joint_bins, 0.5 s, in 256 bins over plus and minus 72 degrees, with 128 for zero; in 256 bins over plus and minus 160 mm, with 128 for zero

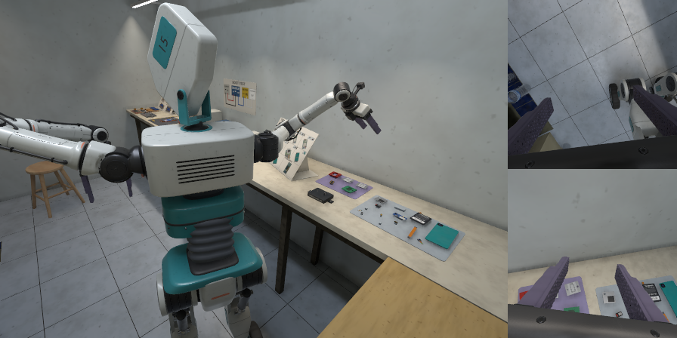R joints 83 39 54 105 123 94 -37, 105 -797 1155, -1 -77 -64, -100 2 0, 74. L joints -7 112 5 138 104 -72 48, 290 326 915, 0 0 -100, 0 -100 0, 128. Torso joints 319. Base. Camera -713 121 1446, 84 -35 -42, -37 -93 2

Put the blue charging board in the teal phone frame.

128 127 128 128 128 128 129 148 129 128 127 128 128 128 128 255 128 112 129 118
